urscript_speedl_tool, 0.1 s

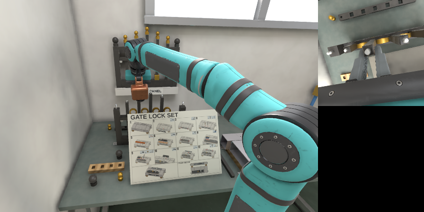R -92 302 747, -5 95 31, 99 0 14, 16. Base. Camera 615, 1 44 90, 100 -3 0

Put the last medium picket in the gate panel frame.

speedl(in_tool([-0.018, -0.002, 0.065, 0.00, 0.00, 0.00]), a=5)
rq_move(241)
set_base([0.000, 0.000, 0.00])
